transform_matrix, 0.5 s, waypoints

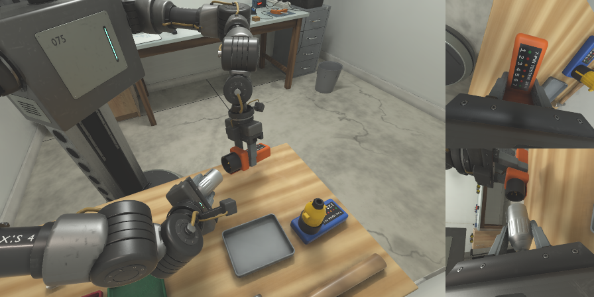R 536 -148 118, -24 84 -49, 65 -24 -72, 44. L 592 10 83, 20 -24 -95, 83 -47 30, 46. Camera 733 -404 554, -33 63 -70, 91 40 -7
right matrix: 0.722 0.649 -0.240 0.536 0.491 -0.235 0.839 -0.148 0.488 -0.723 -0.489 0.118; gripper: 0.044
left matrix: 0.517 0.832 0.201 0.592 0.850 -0.469 -0.240 0.010 -0.106 0.295 -0.950 0.083; gripper: 0.046

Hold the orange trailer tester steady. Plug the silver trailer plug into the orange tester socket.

right matrix: 0.782 0.578 -0.233 0.541 0.459 -0.280 0.843 -0.143 0.422 -0.766 -0.484 0.122; gripper: 0.034
left matrix: 0.262 0.932 0.249 0.579 0.952 -0.208 -0.223 -0.006 -0.156 0.296 -0.942 0.088; gripper: 0.035
